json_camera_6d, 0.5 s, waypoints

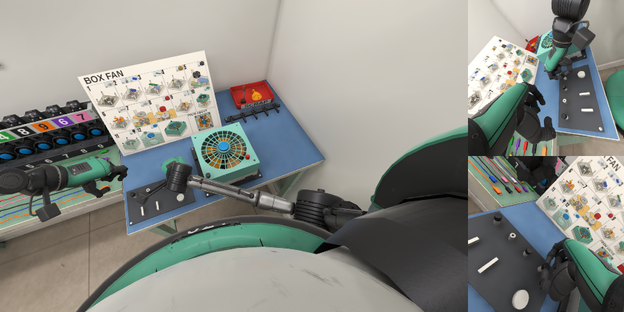R -210 86 659, 0 50 86, -59 -70 41, 2, tips 18 34 106, 19 58 108, 7 44 71, -10 40 62, -21 40 56. L -358 88 545, 1 51 86, -64 66 -39, 15, tips 17 -26 106, 17 -69 108, 7 -43 75, -10 -40 66, -21 -39 60. Base. Head -15 59. Camera 1434, 0 -51 -86
{"right": {"position": [-0.210, 0.086, 0.659], "rotation": [-0.810, 0.505, -0.298, -0.587, -0.700, 0.407], "gripper": 0.002, "thumb": [0.018, 0.034, 0.106], "index": [0.019, 0.058, 0.108], "middle": [0.007, 0.044, 0.071], "ring": [-0.010, 0.040, 0.062], "little": [-0.021, 0.040, 0.056]}, "left": {"position": [-0.358, 0.088, 0.545], "rotation": [0.766, 0.552, -0.329, -0.642, 0.662, -0.385], "gripper": 0.015, "thumb": [0.017, -0.026, 0.106], "index": [0.017, -0.069, 0.108], "middle": [0.007, -0.043, 0.075], "ring": [-0.010, -0.040, 0.066], "little": [-0.021, -0.039, 0.060]}, "base": [0.000, 0.000, 0.000], "head": [-0.261, 1.024]}

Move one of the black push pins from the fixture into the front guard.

{"right": {"position": [-0.200, 0.034, 0.571], "rotation": [-0.812, 0.502, -0.298, -0.583, -0.703, 0.407], "gripper": 0.000, "thumb": [0.020, 0.049, 0.098], "index": [0.022, 0.041, 0.098], "middle": [0.007, 0.044, 0.065], "ring": [-0.010, 0.041, 0.057], "little": [-0.021, 0.040, 0.052]}, "left": {"position": [-0.358, 0.088, 0.545], "rotation": [0.766, 0.552, -0.329, -0.642, 0.662, -0.385], "gripper": 0.016, "thumb": [0.017, -0.025, 0.106], "index": [0.017, -0.069, 0.108], "middle": [0.007, -0.044, 0.074], "ring": [-0.010, -0.041, 0.066], "little": [-0.021, -0.039, 0.060]}, "base": [0.000, 0.000, 0.000], "head": [-0.261, 1.024]}
